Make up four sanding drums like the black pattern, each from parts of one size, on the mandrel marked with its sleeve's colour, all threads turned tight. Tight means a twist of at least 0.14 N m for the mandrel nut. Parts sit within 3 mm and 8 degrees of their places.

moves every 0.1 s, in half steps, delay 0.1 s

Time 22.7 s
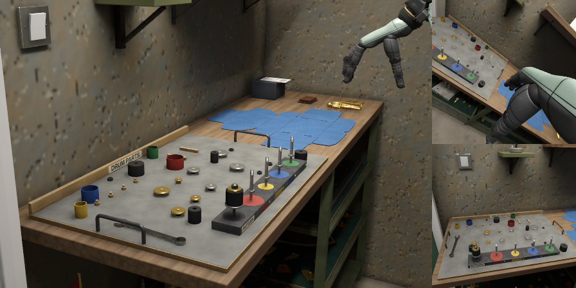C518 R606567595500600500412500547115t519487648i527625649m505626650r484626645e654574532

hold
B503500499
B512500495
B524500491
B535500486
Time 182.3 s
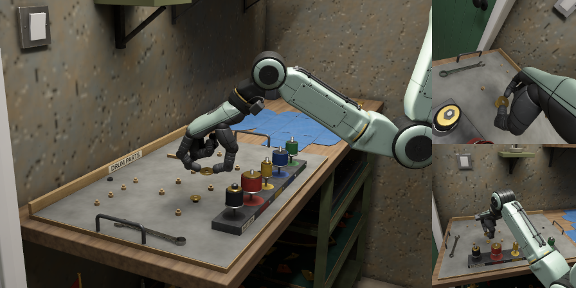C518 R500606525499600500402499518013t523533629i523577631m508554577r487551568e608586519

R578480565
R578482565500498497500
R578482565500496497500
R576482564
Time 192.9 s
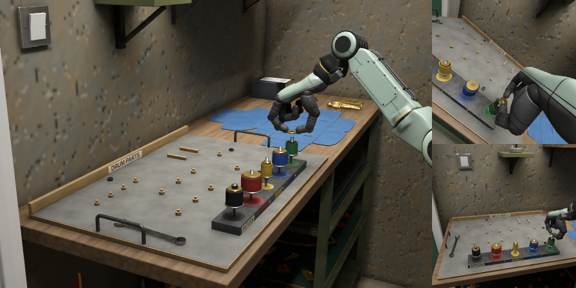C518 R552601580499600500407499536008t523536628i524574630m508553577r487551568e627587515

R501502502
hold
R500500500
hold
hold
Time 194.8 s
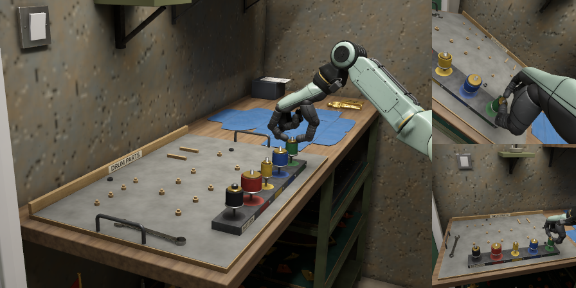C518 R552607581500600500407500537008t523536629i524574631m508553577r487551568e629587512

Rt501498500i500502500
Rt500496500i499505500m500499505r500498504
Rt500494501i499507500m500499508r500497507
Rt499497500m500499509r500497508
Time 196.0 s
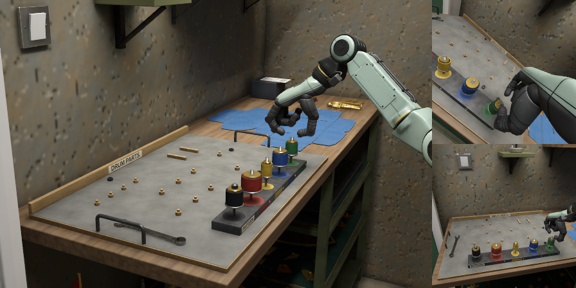C518 R551602582500600500406500534015t522532629i523581631m508552589r487548580e627587515

R450494550499474498500t500499500i500499500r500501500
R443512556499470498500t500501500i500499500r500500501
R440524559500466500500t501503499i501495498m500500499r500500499
R440528559501466502500t500499500i500499500m500500501r500499500
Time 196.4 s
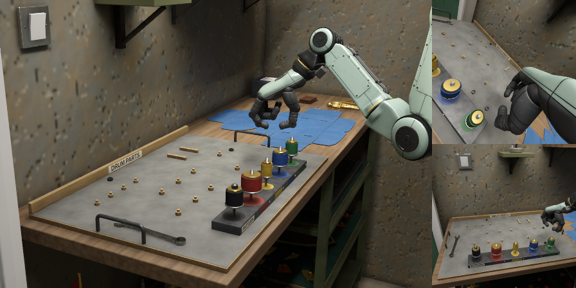C518 R540602593501600500401501513011t522534628i523578630m508552589r487549580e616586531

R440530559501468502500t500499500i500499500
R440530559500468503500t500500501i500502501r500500501
R441530558500468503500
R446530556501470502500
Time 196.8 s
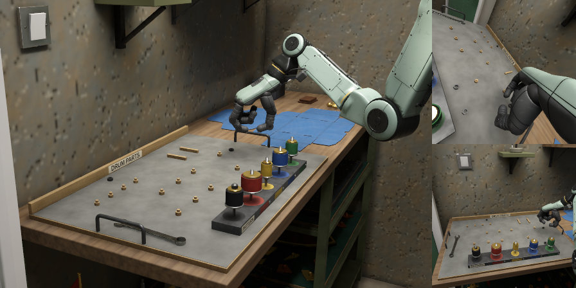C518 R526609606500600499401500487010t522535629i524577630m508552590r487548580e604580547

R449530551501472502500
R454528544501474502500
R466524531501482502500
R483520517501490502500
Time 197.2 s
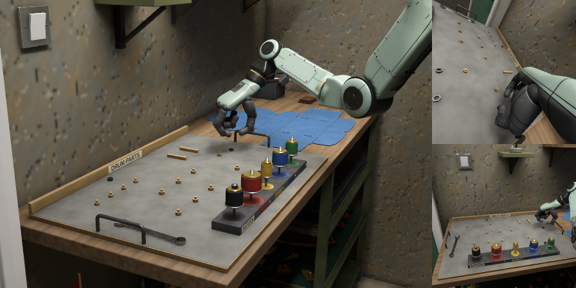C518 R515615617500600499406500466009t522536629i524577630m508552590r487548580e593571562

R492514506
R497506503
hold
hold
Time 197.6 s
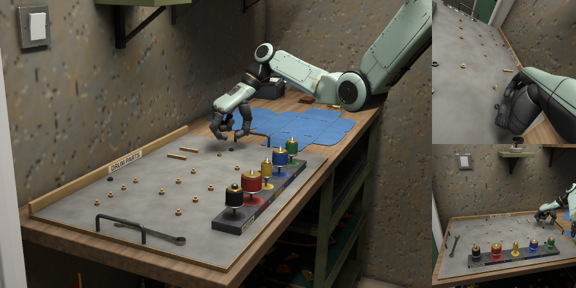C518 R514618618500600499407500464009t522536629i524577630m508552590r487548580e590568566

hold
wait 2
R500522500
R498542501
R498542501
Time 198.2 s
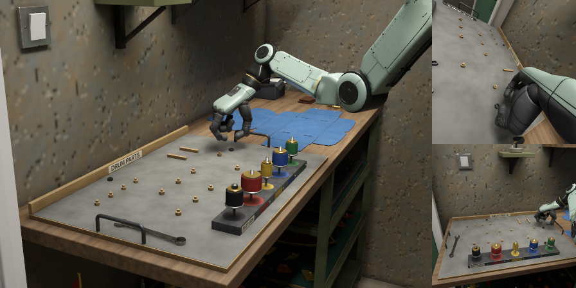C518 R514620619500600500407500464009t522536629i524577630m508552590r487548580e591568565

R500528500
R502514499
R500504500503500500500
hold
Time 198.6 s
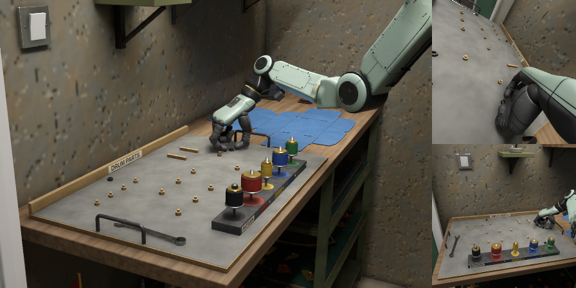C518 R513626619500600499407500464009t522536629i524577630m508552590r487548580e591568565

Rt500502500i500499500
Rt500505500i500495500
hold
Ri500495500
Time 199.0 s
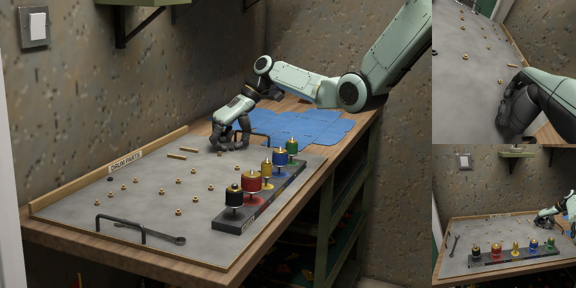C518 R513626619500600501407500464007t523538629i524576630m508552590r487548580e591569565

Ri501495500
Ri501495500
Rt500502500i501495500
Rt500500499i500500499
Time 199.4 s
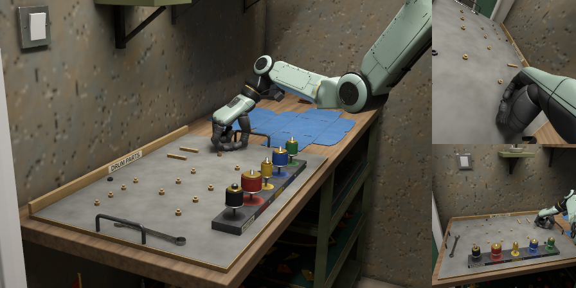C518 R513626619500600501407500464001t523540629i525569631m508552590r487548580e591569565

Rt500502498i500499498m500500497r500500497
Rt500503498i500498498m500499496r500500496
Ri500497499
Rm500500496r500500496
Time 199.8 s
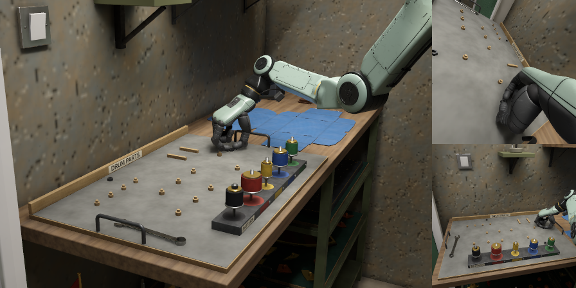C518 R513626619500600500407500464000t522541628i525569630m508552588r487548578e591569565

Rm500500496
Rm500500496r500500497
Rt501503499m500500496r500501497
R500500500r500501497
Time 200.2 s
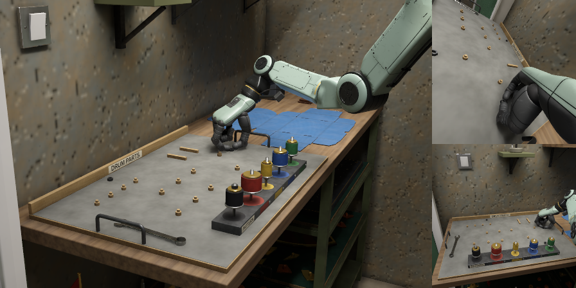C518 R513626619500600501407500464000t522541628i525568630m508551583r487548574e591569565

R500490500e498488501
R500474500m500501498r500501498e498472501
R500460500e498460501
R502458499m500502498r500501499e498458501
